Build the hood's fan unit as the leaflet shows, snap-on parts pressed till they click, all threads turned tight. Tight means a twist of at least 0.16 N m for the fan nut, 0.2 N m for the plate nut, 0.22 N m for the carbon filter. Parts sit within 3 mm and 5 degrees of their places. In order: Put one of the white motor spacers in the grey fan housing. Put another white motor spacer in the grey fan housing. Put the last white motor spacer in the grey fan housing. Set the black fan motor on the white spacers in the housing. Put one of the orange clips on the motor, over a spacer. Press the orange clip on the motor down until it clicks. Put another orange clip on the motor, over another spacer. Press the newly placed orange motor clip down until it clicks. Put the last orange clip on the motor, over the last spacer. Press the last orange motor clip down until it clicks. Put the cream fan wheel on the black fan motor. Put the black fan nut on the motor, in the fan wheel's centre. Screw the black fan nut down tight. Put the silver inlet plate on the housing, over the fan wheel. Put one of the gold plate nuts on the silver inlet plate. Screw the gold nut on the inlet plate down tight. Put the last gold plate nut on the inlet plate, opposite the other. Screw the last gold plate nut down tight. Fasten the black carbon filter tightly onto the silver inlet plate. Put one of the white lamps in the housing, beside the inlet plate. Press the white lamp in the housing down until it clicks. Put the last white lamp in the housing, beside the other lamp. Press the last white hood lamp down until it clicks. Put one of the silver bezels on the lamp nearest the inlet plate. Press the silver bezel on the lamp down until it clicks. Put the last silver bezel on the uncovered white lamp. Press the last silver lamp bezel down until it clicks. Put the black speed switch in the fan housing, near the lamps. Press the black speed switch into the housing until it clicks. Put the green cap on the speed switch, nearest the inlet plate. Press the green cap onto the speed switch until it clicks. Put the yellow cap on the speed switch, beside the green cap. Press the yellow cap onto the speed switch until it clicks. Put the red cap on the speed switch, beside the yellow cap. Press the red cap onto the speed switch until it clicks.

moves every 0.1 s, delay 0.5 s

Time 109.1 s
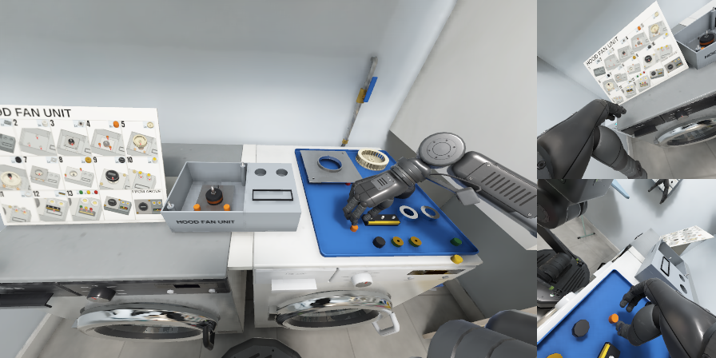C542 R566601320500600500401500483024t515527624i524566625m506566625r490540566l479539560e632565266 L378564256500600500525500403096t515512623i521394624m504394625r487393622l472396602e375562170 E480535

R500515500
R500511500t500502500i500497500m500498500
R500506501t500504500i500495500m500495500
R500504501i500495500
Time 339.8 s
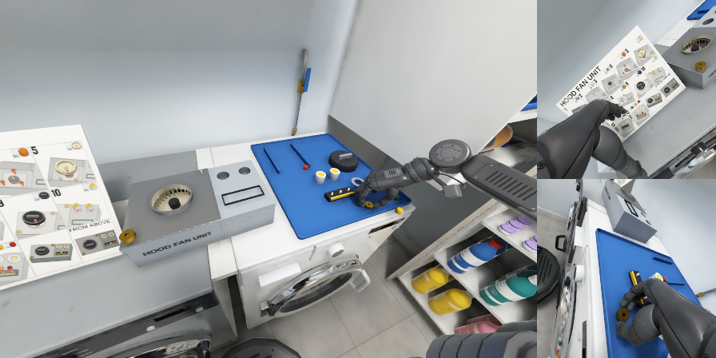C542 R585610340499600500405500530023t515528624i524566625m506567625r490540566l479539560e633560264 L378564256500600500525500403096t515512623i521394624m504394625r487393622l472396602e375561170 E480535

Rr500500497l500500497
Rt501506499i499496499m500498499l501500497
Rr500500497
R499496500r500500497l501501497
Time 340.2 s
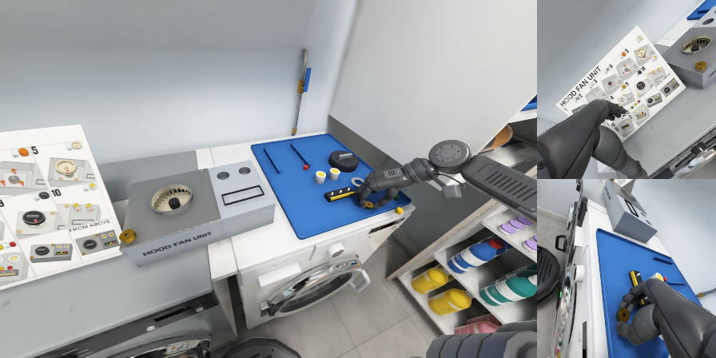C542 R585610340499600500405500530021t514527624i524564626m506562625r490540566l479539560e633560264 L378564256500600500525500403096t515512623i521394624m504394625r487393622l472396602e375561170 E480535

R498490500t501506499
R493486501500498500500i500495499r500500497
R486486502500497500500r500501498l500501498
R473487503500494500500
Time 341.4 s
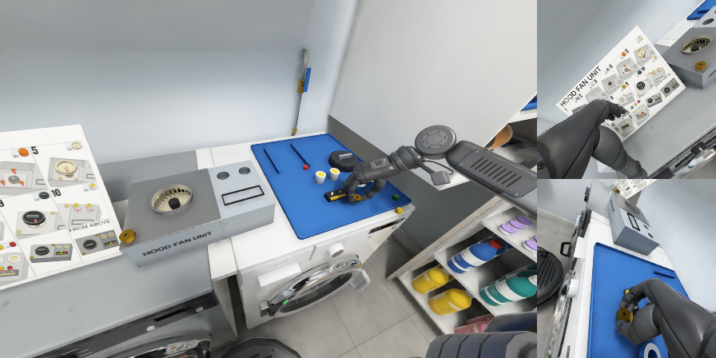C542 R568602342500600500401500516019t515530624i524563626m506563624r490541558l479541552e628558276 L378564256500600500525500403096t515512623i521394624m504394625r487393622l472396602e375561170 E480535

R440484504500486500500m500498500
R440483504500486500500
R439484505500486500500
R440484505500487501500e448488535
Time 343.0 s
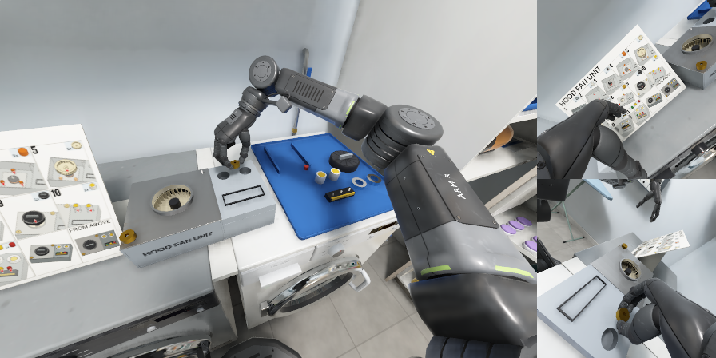C542 R475578349500600499417500444019t515529624i523563625m506563625r490543556l478541551e552543324 L378564256500600500525500403096t515512623i521394624m504394625r487393622l472396602e375561170 E480535

R495517501500499500500
R499517500
R500514499
R501509499
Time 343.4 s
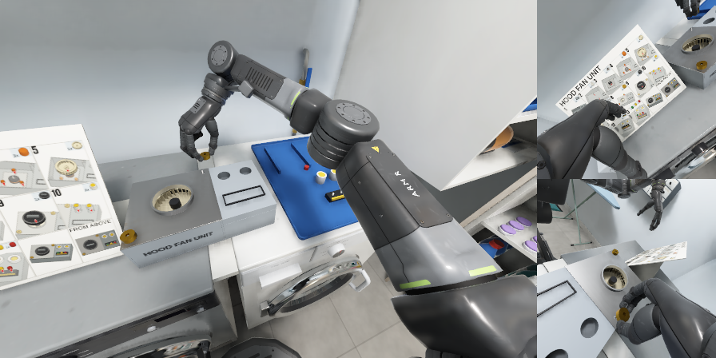C542 R458575351500600500425500434019t515529624i523563625m506563625r490543556l478541551e528542320 L378564256500600500525500403096t515512623i521394624m504394625r487393622l472396602e376561170 E480535

R501505499
hold
hold
R502499500
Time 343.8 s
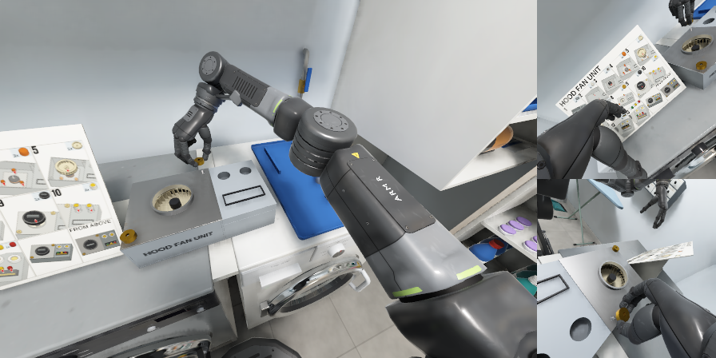C542 R455582351500600500426500432019t515529624i523563625m506563625r490543556l478541551e526546320 L378564256500600500525500403096t515512623i521394624m504394625r487393622l472396602e375561170 E480535

hold
hold
hold
Rt500508499i500495499m500498499
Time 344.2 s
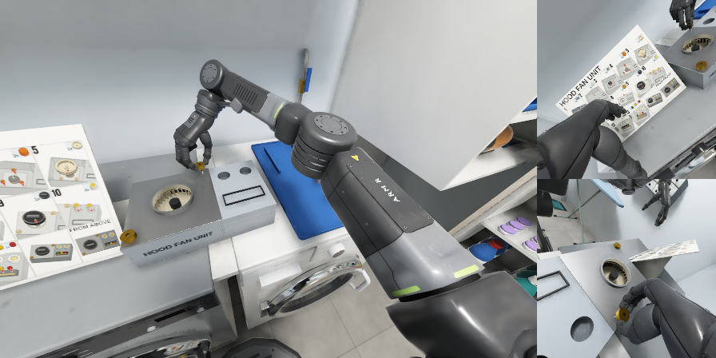C542 R455584351500600500426500432019t515529624i523563625m506563625r490543556l478541551e527547320 L378564256500600500525500403096t515512623i521394624m504394625r487393622l472396602e375561170 E480535

hold
R502498498
R503498498e503496500
hold
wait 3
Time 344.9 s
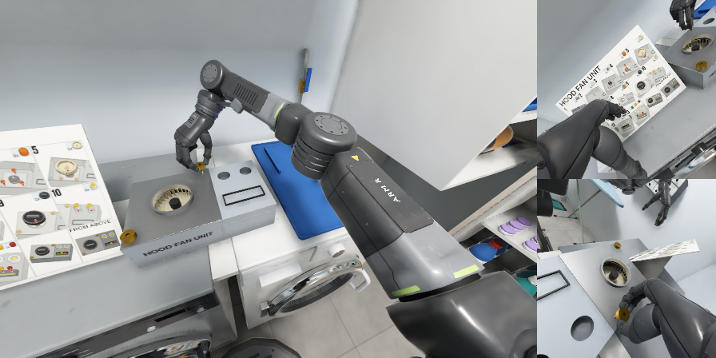C542 R455584351500600500426500432019t514530625i524563626m506563625r490543556l478541551e527547320 L378564256500600500525500403096t515512623i521394624m504394625r487393622l472396602e375561170 E480535

R501499499
hold
hold
hold
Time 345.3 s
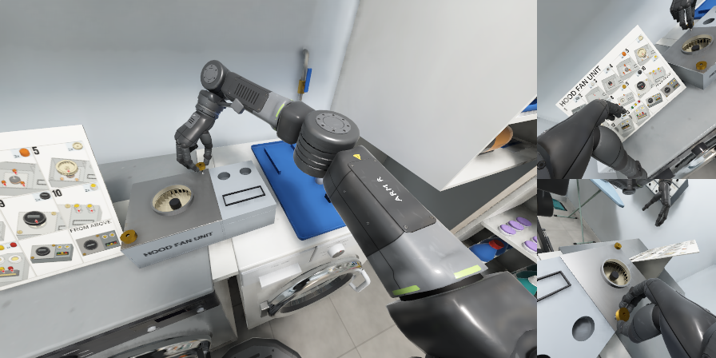C542 R456584351500600500426500432019t514530625i524563626m506563625r490543556l478541551e528546320 L378564256500600500525500403096t515512623i521394624m504394625r487393622l472396602e375561170 E480535

Rt502508498
hold
R502500499
hold
R503502499
R502504499
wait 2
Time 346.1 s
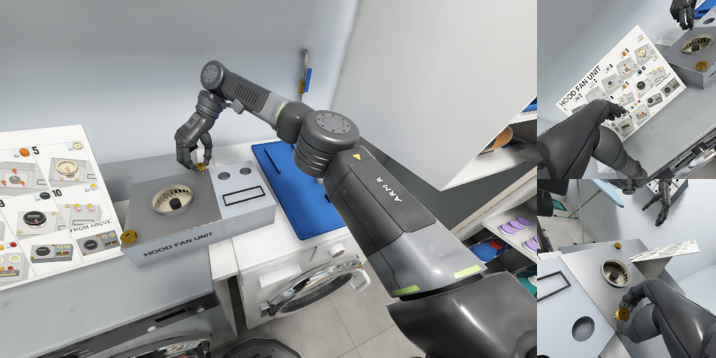C542 R456584351500600500426500432019t514530625i524563626m507563625r490543556l478541551e528546320 L378564256500600500525500403096t515512623i521394624m504394625r487393622l472396602e375561170 E480535

hold
R501500499
R501502499t502512496i498492497m499495498
R502504499t502516495i498490497m499493497
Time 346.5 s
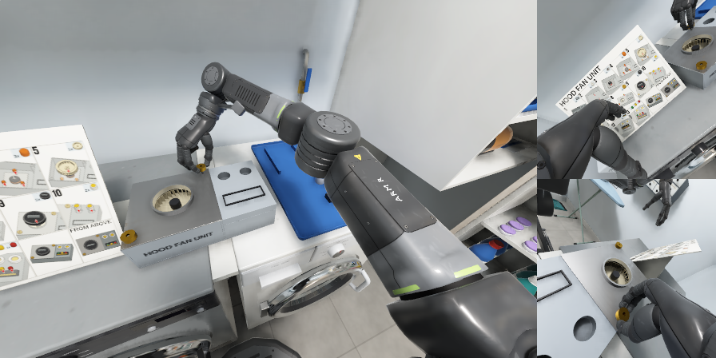C542 R456586351500600500426500432019t514530625i524563626m507563625r490543556l478541551e529547321 L378564256500600500525500403096t515512623i521394624m504394625r487393622l472396602e375561170 E480535

R501503499
R501502499500501500500t503517495i498489497
R501501499500506500500
R502501500500521500500
R502501500500538500500e551493510
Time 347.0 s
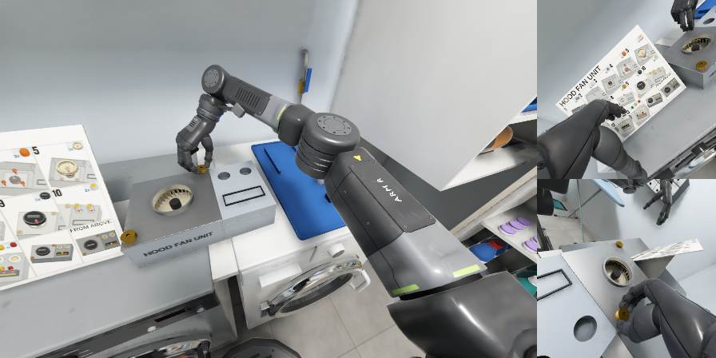C542 R456587351500600500426500432018t514530624i524563625m506562625r490543556l478541551e529548321 L378564256500600500525500403096t515512623i521394624m504394625r487393622l472396602e375561170 E480535

R502501500500548500500
R502501499500552501500e547473501
R502501499500551501500
R502501499500549501500e521456489 Le500502500
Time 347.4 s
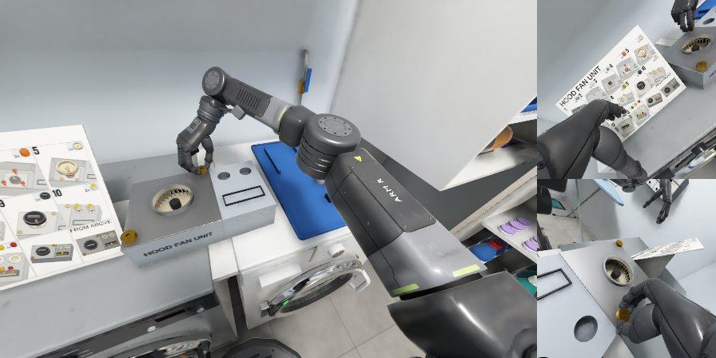C542 R456587351500600500423500436017t514530624i524562625m506562624r490543556l478541551e533548322 L378564256500600500525500403096t515512623i521394624m504394625r487393622l472396602e375561170 E480535

R502501499500546500500
R502501498500545500500
R502501498500544500500e481452477
R502501498500545500500
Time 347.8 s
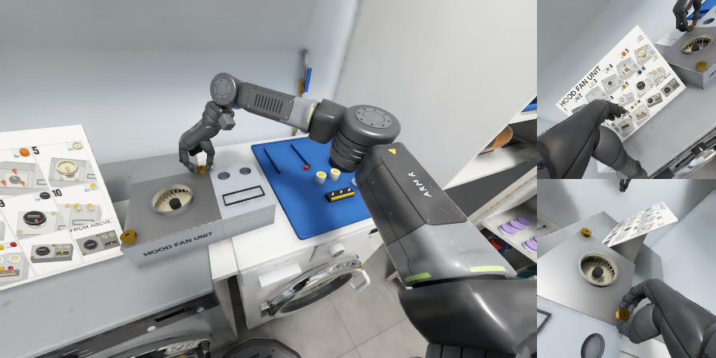C542 R456587351501600500400501493017t514530624i524562626m506562624r490543556l478541551e551539323 L378564256500600500525500403096t515512623i521394624m504394625r487393622l472396602e375561170 E480535

R502501498500548500500e469474482
R501502498500552499500e469498494
R501502499500555499500e467516503
R501502499500558499500e457520501
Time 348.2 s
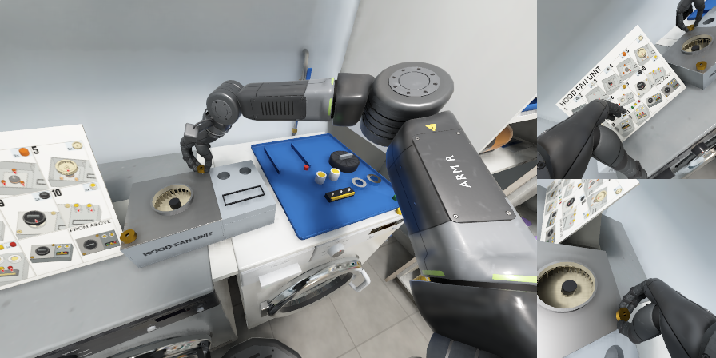C542 R456587350500600499415500552017t513530624i524562626m506562624r490543556l478541551e551521317 L378564256500600500525500403096t515512623i521394624m504394625r487393622l472396602e375562170 E480535

R501502498500560499500
R500501498500560499500e445518489
R500501498500560499500e449535494
R500501499499559500500e450551497 Le501499500
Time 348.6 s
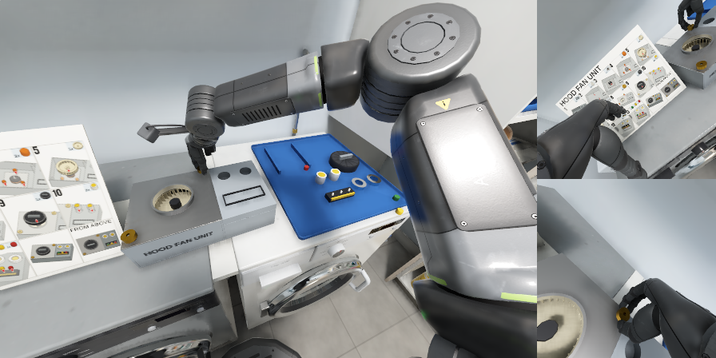C542 R456587351499600499463500593017t513531624i524563626m506562624r490543556l478541551e539517313 L378564256500600500525500403096t515512623i521394624m504394625r487393622l472396602e375562170 E480535

R501502498499544500500
R502502498499524499500e479526496
hold
hold
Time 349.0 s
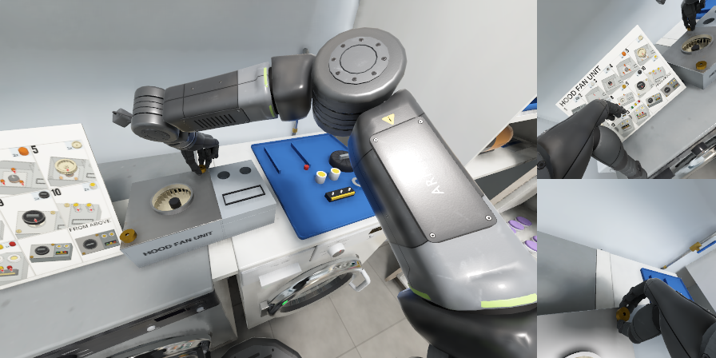C542 R456587351499600501540500592017t514531624i524563626m506562624r490543556l478541551e521525311 L378564256500600500525500403096t515512623i521394624m504394625r487393622l472396602e375561170 E480535

hold
R501502498499499500500t502511497i499492497m500497499
R501502498499495500500t500503500i500498500m500499500
R502502499499477500500t500499500i500501500m500501500e521503514
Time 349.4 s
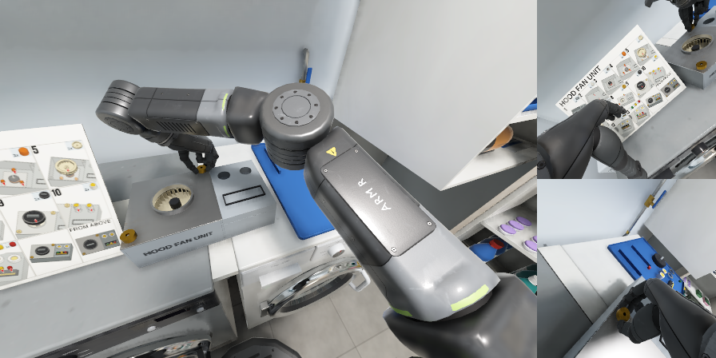C542 R456587350500600501579500561017t514531624i524563626m506562624r490543556l478541551e512536310 L378564256500600500525500403096t515512623i521394624m504394625r487393622l472396602e376561170 E480535

R502501499499457500500t500499500i500501500m500502500
R502500499499444500500t500498500i499501500m500502500
R502497499500439500500t500498500i499502500m500503500
R502498499500439500500t500497500
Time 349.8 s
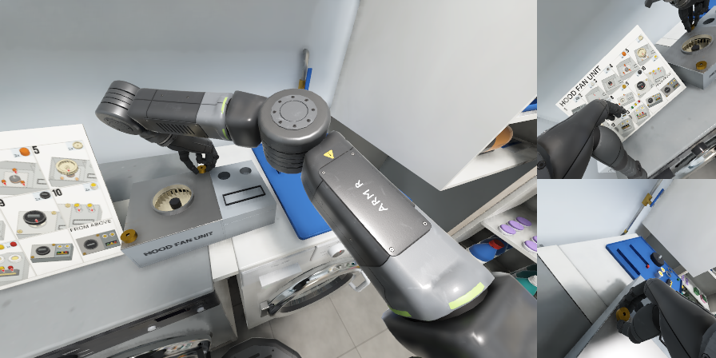C542 R456587350500600501579499561018t514530624i524563626m506562624r490543556l478541551e512536311 L378564256500600500525500403096t515512623i521394624m504394625r487393622l472396602e375561170 E480535

R502498499500438500500i500502500r500500501l500500501
R502498500500439500500t500499499r500499502l500500502
R502498500500439501500
R501498501499443501500i500500499m500499500r500500502e534520506
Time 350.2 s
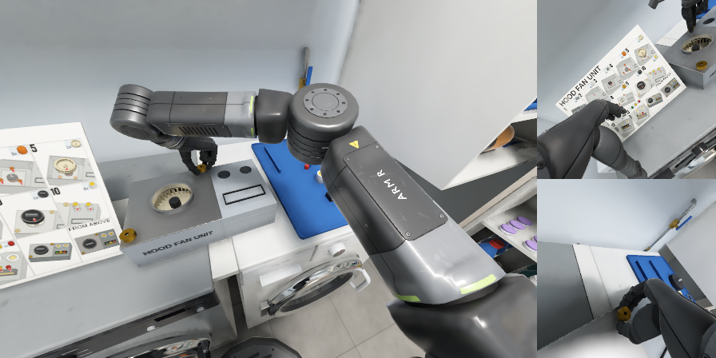C543 R457587350500600500534500594023t514528625i524565626m506565625r490543556l478541551e530534318 L379563255500600500525500403096t515512623i521394624m504394625r487393622l472396602e375561170 E480535

R501499501499446501500t501500500r500500502l500500502
R501498501500450501500
R501500501500451501500r500500502
R501499501500451501500m501500500r500499501l501499501
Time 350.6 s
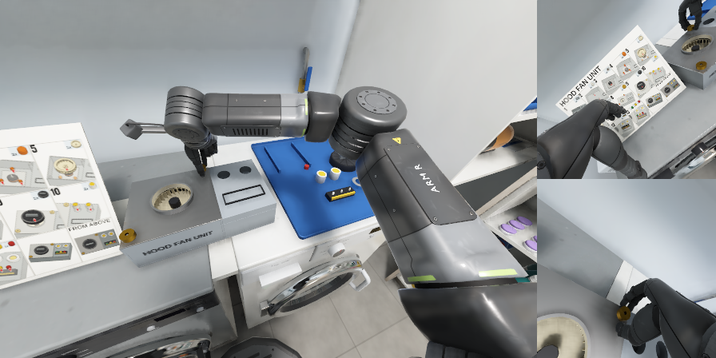C543 R456587350501600500446500584027t514526624i523568626m506567624r490542558l478541553e549540323 L378563255500600500525500403096t515512623i521394624m504394625r487393622l472396602e375561170 E480535

R501499500500450500500r500499501e477514501
R501499500500449500500r500499503l500500501
R500498500500451501500r500499503l500500502
R500498499500454501500m500501500r500500502
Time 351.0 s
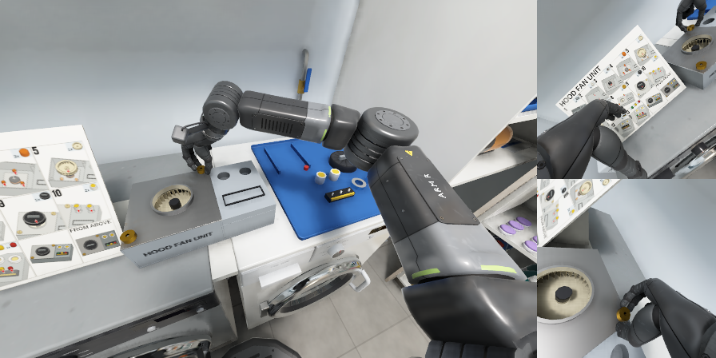C542 R456587350500600500407500537026t515526624i523568625m505566625r490542560l478541554e554549325 L378564256500600500525500403096t515512623i521394624m504394625r487393622l472396602e375562170 E480535

R501499499501457500500r500500502
R501499499501466500500t500503500i500496500m500496500r500500502l501498503
R501499499500480500500
Rt500503500i500496500l501499502
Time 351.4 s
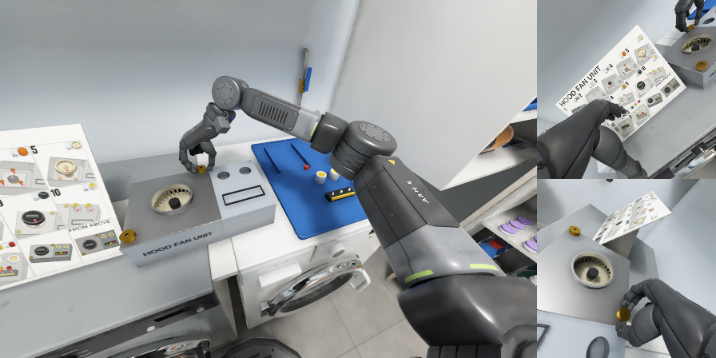C543 R456586350501600500404500472027t515526624i523568625m506567625r490541563l478541556e543553325 L378564255500600500525500403096t515512623i521394624m504394625r487393622l472396602e375561170 E480535

Rt500501500i500501500m500501500
R502499500501509499500t500504499i500499499m500499499r500500499l500501499e514499505
R502499500501523499500t501504499i500498499r500500497l501500497
R503499499500534500500i500499500m500499500
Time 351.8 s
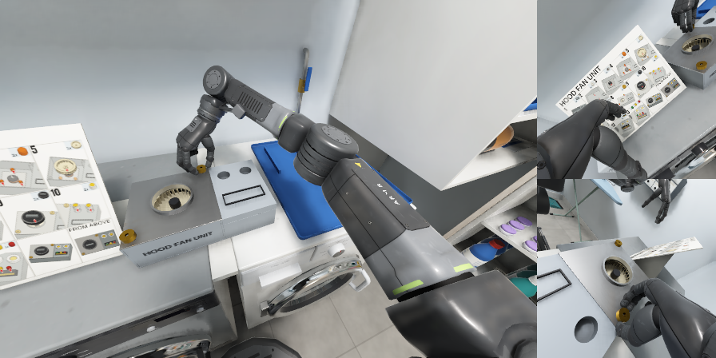C542 R456586350499600499430499428024t515527624i523566625m506565625r490540565l478539559e526552320 L378564255500600500525500403096t515512623i521394624m504394625r487393622l472396602e375561170 E480535

R503499499500541501500t501505499i500498500m500498500r500500497l501500497
R502498499500547501500t501506499i500497500r500500497e550495507
R501498499500552501500t501506499i499496499m500495499l500500498e545482503
R501498499500551501500t501507499m499494498r500500497l500500498
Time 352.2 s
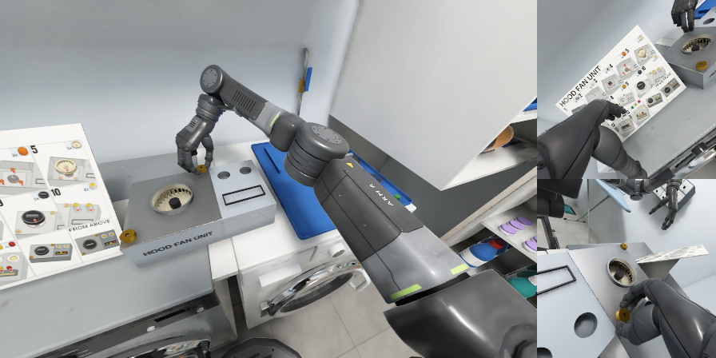C542 R456586350501600500427500431021t515528624i523564625m506564624r490541565l479539559e531552322 L379564255500600500525500403096t515512623i521394624m504394625r487393622l472396602e375561170 E480535

R502499499500549501500t501508498i499496499m499493497l500501498
R502499499500548501500r500501497l500501498e510470495
R502499499500548501500t501509498i500495499m500492498l500501498
R502499499500548500500r500501498e490482496
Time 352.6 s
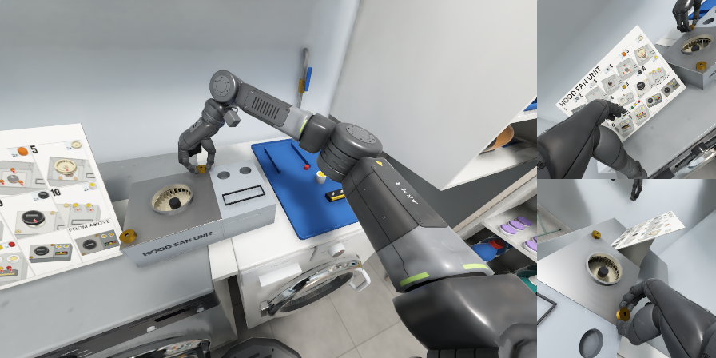C542 R456587350501600500402501481020t515530624i524564625m507565625r490540561l479539555e549551325 L378564255500600500525500403096t515512623i521394624m504394625r487393622l472396602e375561170 E480535

R502499499500552500500m500492497r500501498l500501499e477493498
R501499499500557499500
R501499498501561499500
R501499498501562499500t500508498r499501499l500501499e447488488
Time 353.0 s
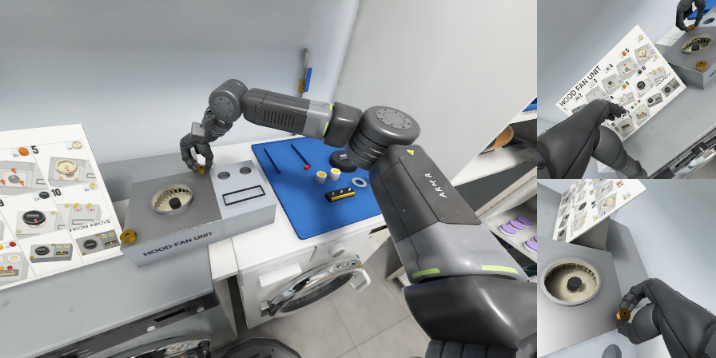C542 R456587350500600499410500544018t515531624i523563625m506564625r490541558l479540553e555540323 L378564256500600500525500403096t515512623i521394624m504394625r487393622l472396602e375561170 E480535

R502499498500562499500
R502499498500562499500e439498481
R501500498500562499500
R501500498500560499500t500507498m499494498
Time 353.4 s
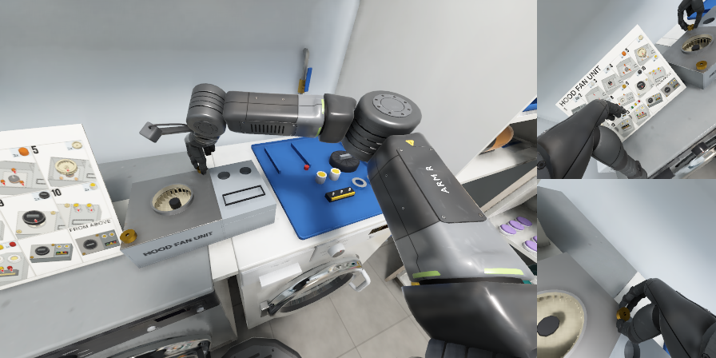C542 R456587350499600499461501592018t516531624i524563625m507564625r490542556l478541551e544536322 L378564256500600500525500403096t515512623i521394624m504394625r487393622l472396602e375561170 E480535

R502500497499540499500t500503499i500499499m500498499
R502499497499516499500t501500500i500501500m500501500
R502499498500483500500t500499500i500501500m500501500
R502499499500458500500t499498500i500501500m500502500e538486515
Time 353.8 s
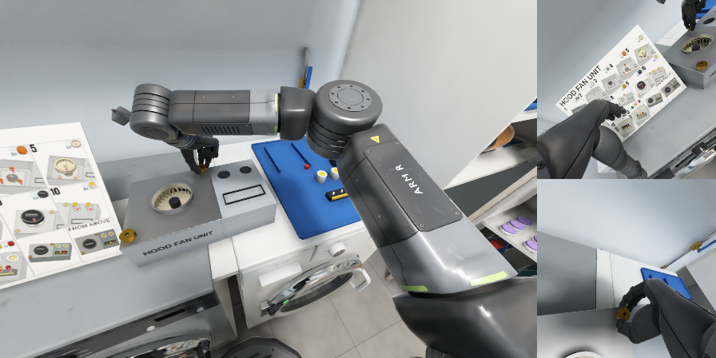C542 R456586350499600500542500591018t516531624i524563625m507564625r489543556l478542551e523535315 L378564256500600500525500403096t515512623i521394624m504394625r487393622l472396602e376561170 E480535

R503499500500442500500t499498500i500501500m500502500
R503498500500438500500
R501499499500438501500e558499517
R501498499500438501500i499500500
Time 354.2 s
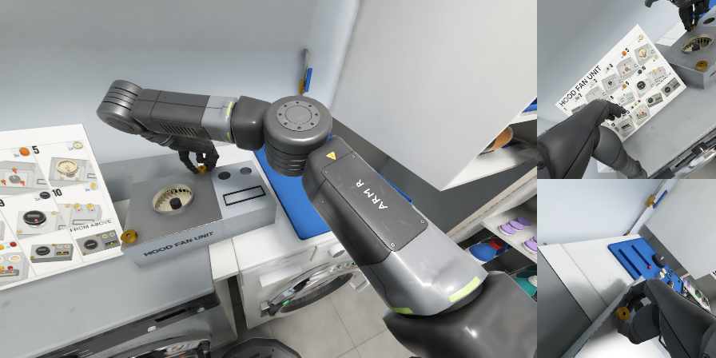C542 R456587350500600500577500564021t517530624i525565625m506565625r489543556l478542551e515538312 L379564256500600500525500403096t515512623i521394624m504394625r487393622l472396602e376561170 E480535

R501498500500438501500
R501498501500439501500e544517509
R501499501500442501500
R501498500500447501500
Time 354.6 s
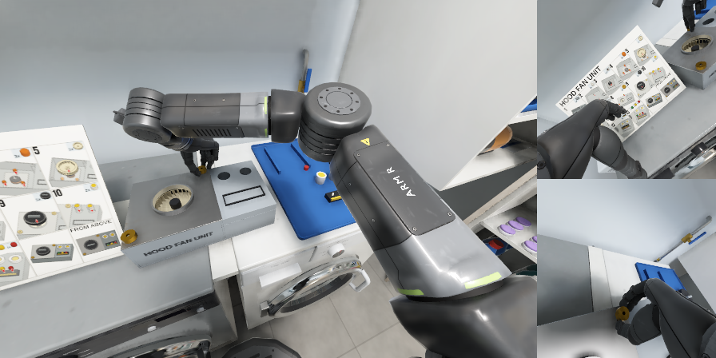C542 R456587350500600500514500599024t516528624i525567626m506567625r489543556l478542551e535535320 L378564256500600500525500403096t515512623i521394624m504394625r487393622l472396602e375562170 E480535

R501499501500450501500r500499502l500499501
R501499502500451501500t500499500
R501499501500451501500l500500501
R501499500500450501500r500500502l500500503
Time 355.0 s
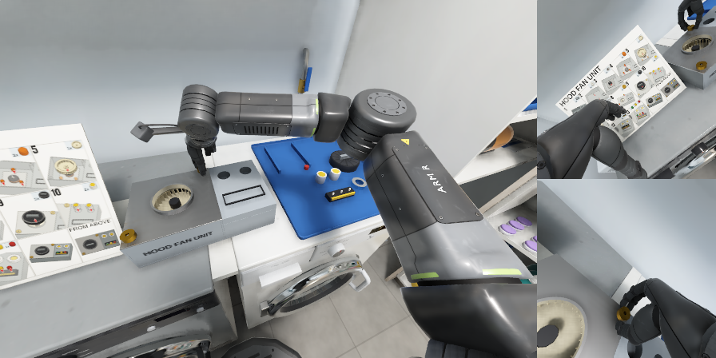C542 R456587350501600499437501578025t516528624i524567626m506568625r489543556l478542551e552540323 L378564256500600500525500403096t515512623i521394624m504394625r487393622l472396602e375561170 E480535

R500499500500448501500r500499506l501500504
R500500500500450500500l501498505
R500499499500454500500t499499500r500500504l501499503
R501499500501458500500r500500502
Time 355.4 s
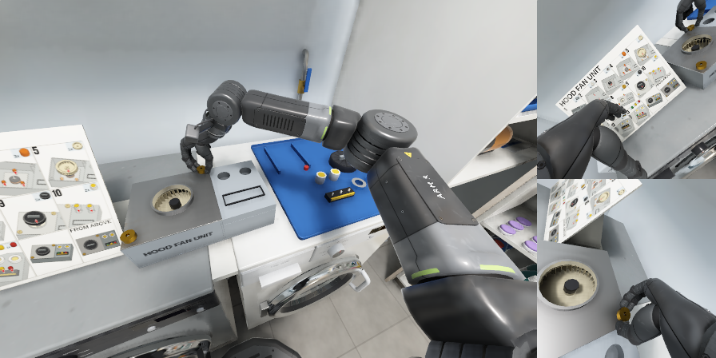C542 R456587350501600500402501521025t516527624i524567626m506568625r490542557l477541552e553550325 L378564256500600500525500403096t515512623i521394624m504394625r487393622l472396602e375562170 E480535

R501499499501468501500r500500502l500500502
R502499499501483500500
Rr500500502
Rl501499501
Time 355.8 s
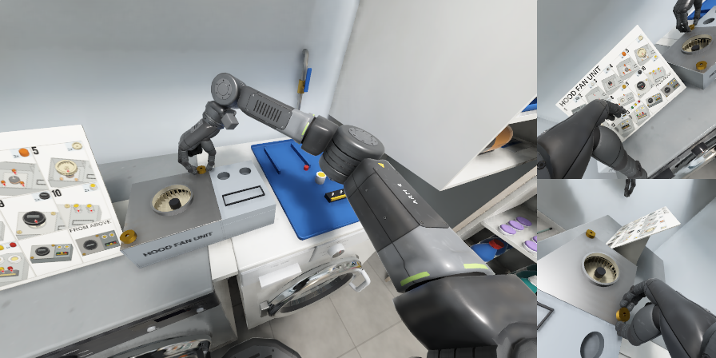C542 R456587350500600499410500456026t516527624i524567626m506568625r490540563l478540556e537555324 L378564256500600500525500403096t515512623i521394624m504394625r487393622l472396602e375562170 E480535

hold
R501499500500500500500t500503500i500496500m500496500
R500499499500499500500t500505500i500494500m500495500
R501499499500498500500m500495500
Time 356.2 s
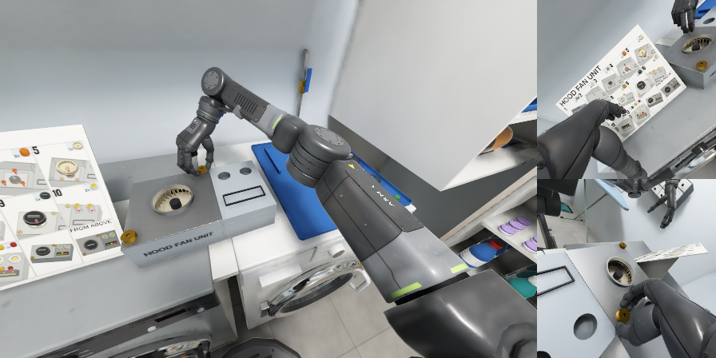C542 R456587350500600500431500427027t515526624i524567626m506568625r490541565l478540559e526553320 L378564256500600500525500403096t515512623i521394624m504394625r487393622l472396602e376562170 E480535

R501499499500499500500t500501500i500499500m500499500
R501499500500504500500t501505499i499498499m500498499r500500499
R501499500500517500500t501509497i499496498m500496498r500500497l500500497
R502499500500530500500t501512497i499494498m500495498l501500497e546508514
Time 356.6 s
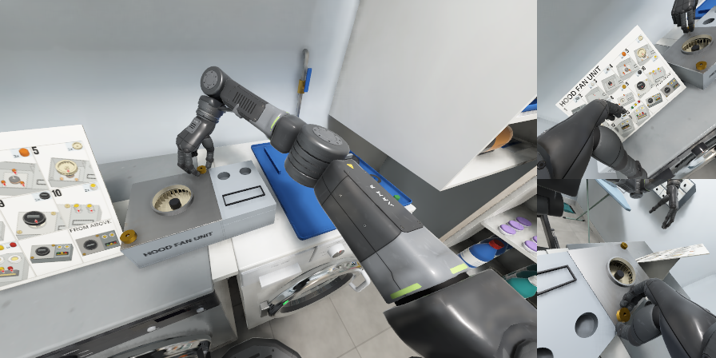C542 R456587351500600500431500427023t515527624i524565626m506565626r490540566l479539559e525552320 L378564256500600500525500403096t515512623i521394624m504394625r487393622l472396602e375562170 E480535

R503499499500539501500r500500497
R503498499500545501500m500495498r500500497l501501498
R502498499500550501500l501500498e547493506
R502498499500552500500i499494498r500500497l500500498
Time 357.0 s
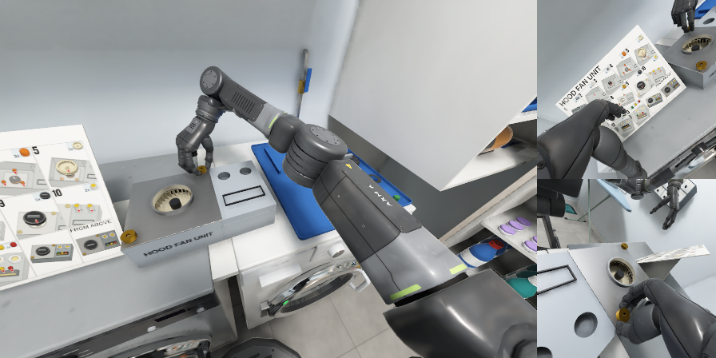C542 R456587351500600500430500429020t515528624i524563626m506563625r490540566l479539559e528553321 L378564256500600500525500403096t515512623i521394624m504394625r487393622l472396602e375562170 E480535

R502498499500551501500l500500498
R502499499500549501500m499493497r500501497l500500498
R502499499500549501500
R502499499500550500500r500501498l500501498e492482497
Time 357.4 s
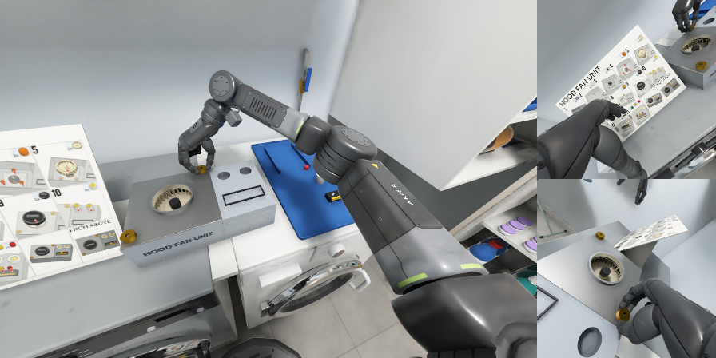C542 R456587350500600500403500474018t514530624i524562625m507564625r490540562l479540556e548554325 L378564256500600500525500403096t515512623i521394624m504394625r487393622l472396602e375561170 E480535

R502499499500554499500
R502499499500558499500
R501499499500561499500r500501499l500501499
R501499499500562499500e448486489
